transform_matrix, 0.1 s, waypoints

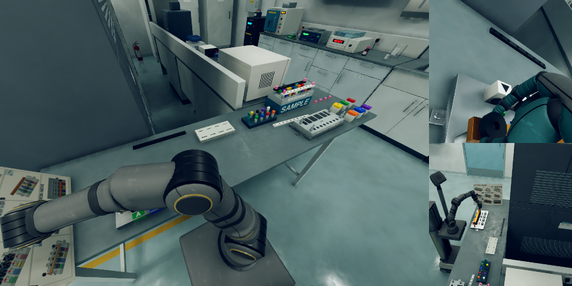R 333 349 105, 1 2 -100, 87 -50 0, 15, tips 11 20 104, 15 60 105, 6 36 55. Base. Camera 11 124 585, 62 -32 -72, -45 -89 0
matrix: 0.501 0.866 0.011 0.333 0.865 -0.501 0.017 0.349 0.020 0.001 -1.000 0.105; gripper: 0.015; thumb: 0.011 0.020 0.104; index: 0.015 0.060 0.105; middle: 0.006 0.036 0.055
base: 0.000 0.000 0.000

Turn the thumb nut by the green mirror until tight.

matrix: 0.109 0.994 0.014 0.332 0.994 -0.109 0.010 0.348 0.011 0.013 -1.000 0.104; gripper: 0.019; thumb: 0.011 0.016 0.104; index: 0.014 0.064 0.106; middle: 0.006 0.036 0.057
base: 0.001 0.000 0.000
